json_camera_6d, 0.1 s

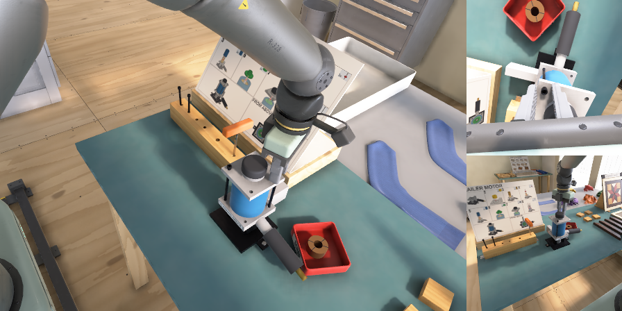R 88 32 639, -9 71 70, -52 56 -64, 22. Camera 1474, 9 -70 -71
{"arm": {"position": [0.088, 0.032, 0.639], "rotation": [0.849, 0.424, -0.316, -0.521, 0.565, -0.640], "gripper": 0.022}}

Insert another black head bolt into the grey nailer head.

{"arm": {"position": [0.088, 0.029, 0.636], "rotation": [0.849, 0.425, -0.315, -0.521, 0.564, -0.641], "gripper": 0.022}}
